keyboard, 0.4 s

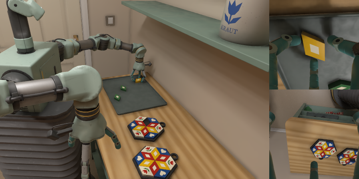R -105 465 404, 0 100 0, 2 0 100, 142, tips 0 -82 147, 71 41 147, -71 41 147. L 58 725 1378, 0 100 0, 76 0 -65, 55, tips 0 36 146, 31 -18 146, -31 -18 146. Base. Camera 749, 2 51 86, 100 -4 0

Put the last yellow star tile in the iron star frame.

L> x28 thumb 0 -12 0 index -10 6 0 middle 11 7 -1
